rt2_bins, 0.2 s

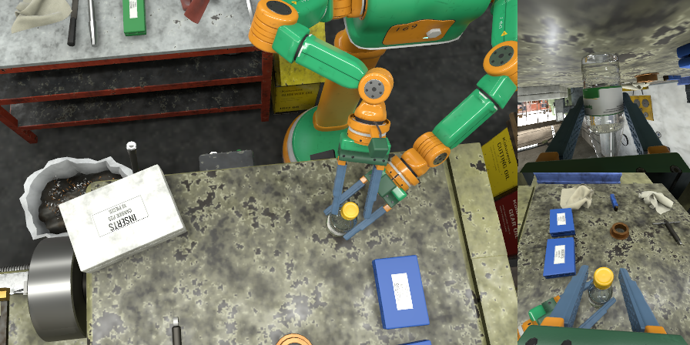R 500 -208 178, 74 -17 -65, -23 -97 0, 47. L 503 -211 64, 48 -80 -38, 86 51 1, 52. Camera 670 -399 1063, -28 3 -96, 10 99 1

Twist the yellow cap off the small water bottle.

0 128 128 128 127 128 82 107 128 128 128 128 128 128 104
